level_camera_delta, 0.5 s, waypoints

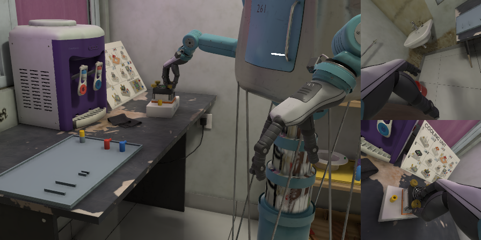R -32 323 1490, 0 100 0, -71 0 71, 13, tips 17 33 124, 24 65 125, 6 56 123. L 177 241 531, 0 100 0, 90 0 43, 96, tips 15 12 123, 21 -106 124, 4 -106 125. Base. Camera 1163, 1 31 95, 100 -2 0

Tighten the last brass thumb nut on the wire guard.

R498488497500500500503t500499500i500501500m500501500 L500500500 B501500500
